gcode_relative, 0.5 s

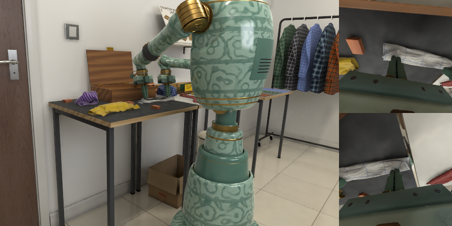R 489 -134 840, -28 11 -96, -18 -98 -6, 2. L 523 29 842, -24 0 -97, -16 -99 4, 2. Base. Camera -597 1108 1094, 64 -74 -22, -75 -66 4

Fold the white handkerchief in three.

T1 G91 G1 X6.3 Y-0.1 Z-15.2 A0.1 B-0.2 C0.5 S3.3
T2 G91 G1 X5.6 Y1.8 Z-17.3 A-0.2 B0.2 C-0.9 S3.1
